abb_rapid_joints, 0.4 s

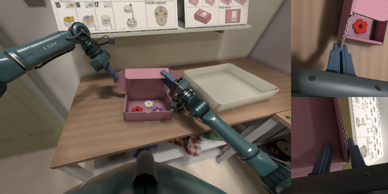R joints 23 35 -35 109 -165 -3 -77, 544 -82 202, 71 64 30, -39 -1 92, 31. L joints 91 37 -82 72 -71 81 -53, 571 148 182, 4 -46 -89, -100 -3 -3, 2. Torso joints 295. Base. Head 0 43. Camera 112 0 468, 73 0 -68, 0 -100 0
T_ROB_R: MoveAbsJ [22.7,34.7,-34.9,109.0,-165.1,-2.8,-76.9], vmax, fine, tool0;
T_ROB_R: g_MoveTo 30.9;
T_ROB_L: MoveAbsJ [91.5,36.9,-81.6,72.4,-70.8,81.1,-53.1], vmax, fine, tool0;
T_ROB_L: g_MoveTo 2.1;
Set_torso [294.5];
Set_base [0.0,0.0,0.0];
Set_head [-0.1,43.0];

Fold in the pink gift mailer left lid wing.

T_ROB_R: MoveAbsJ [23.7,36.6,-32.8,115.6,-152.3,12.6,-79.5], vmax, fine, tool0;
T_ROB_R: g_MoveTo 30.5;
T_ROB_L: MoveAbsJ [91.3,36.9,-81.4,72.1,-70.4,81.2,-53.4], vmax, fine, tool0;
T_ROB_L: g_MoveTo 3.0;
Set_base [0.0,-0.2,0.0];
